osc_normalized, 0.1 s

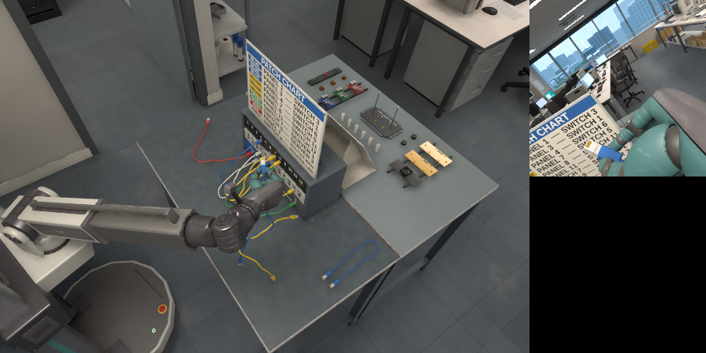R 535 -578 587, 60 74 -31, 78 -63 -1, 0, tips 17 36 123, 16 59 122, 7 32 69, -8 28 64, -17 31 56. Base. Camera 76 -991 1400, 44 40 -80, 67 -75 0

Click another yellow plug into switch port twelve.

[0.000, 0.000, 0.000, 0.000, 0.000, 0.000, 1.00, 0.000, 0.000, 0.000, 0.000, 0.000, 0.000, 0.000, 0.000, 0.000, 0.000, 0.000, 0.000, 0.000, 0.000, 0.000, 0.000, 0.000, 0.000]
